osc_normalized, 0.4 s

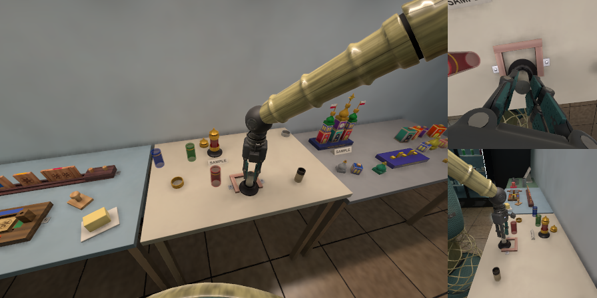R 609 -1 96, 0 1 -100, -1 -100 -1, 26. Base. Camera 135 16 570, 78 15 -61, 19 -98 0

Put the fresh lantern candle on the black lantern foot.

[0.001, 0.000, 0.006, 0.000, 0.000, 0.000, -0.17, 0.000, 0.000, 0.000]
